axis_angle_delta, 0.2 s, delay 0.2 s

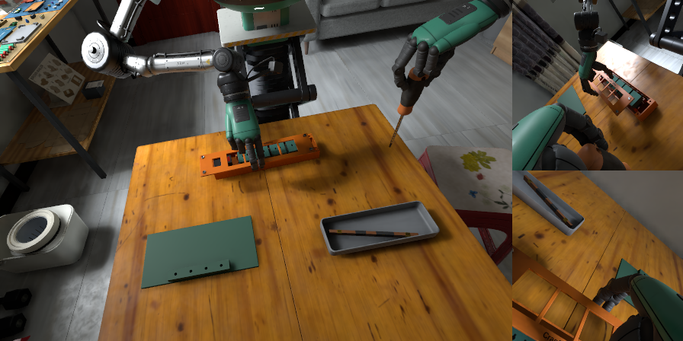R 393 -102 756, 0 2 -100, 100 4 0, 67, tips 15 6 124, 24 88 125, 6 88 125, -10 43 56, -22 42 51. L 440 224 928, 4 -4 -100, 12 99 -3, 24, tips 14 -27 124, 23 -65 125, 6 -67 126, -10 -43 56, -21 -38 54. Base. Camera 856 -111 1237, -64 1 -77, 13 99 -10

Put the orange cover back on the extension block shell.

right position: -3.7 2.4 -2.0; rotation: -0.11 0.78 0.61 0.4; gripper: 5.2; thumb: 0.1 1.9 -0.1; index: 0.0 -1.0 0.0; middle: 0.0 -1.0 -0.1; ring: 0.0 -0.1 0.1; little: 0.0 0.0 0.0
left position: 0.0 0.0 0.0; gripper: 0.9; thumb: 0.3 -2.7 -0.9; index: -0.2 1.2 -0.4; middle: -0.1 1.5 -0.6; ring: 0.0 0.0 0.0; little: 0.1 0.0 0.0
